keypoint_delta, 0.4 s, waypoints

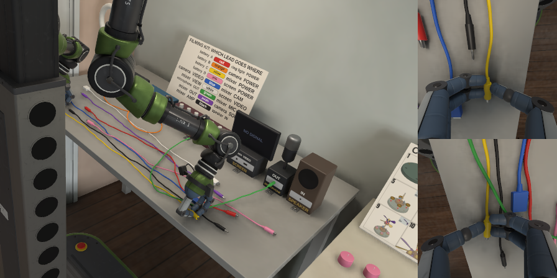R 90 743 828, 1 100 0, 68 0 73, 6, tips 0 -12 128, 12 11 130, -12 11 130. L -458 744 1337, 0 100 0, -77 0 -64, 5, tips 0 12 127, 12 -10 130, -12 -10 130. Base. Camera 742, 9 50 86, 98 -18 0

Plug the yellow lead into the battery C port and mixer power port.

R499494500503499504495500496t500504498i500496499m500496498 L500493500504500504496500496t500496498i500503499m500504498 B500500500
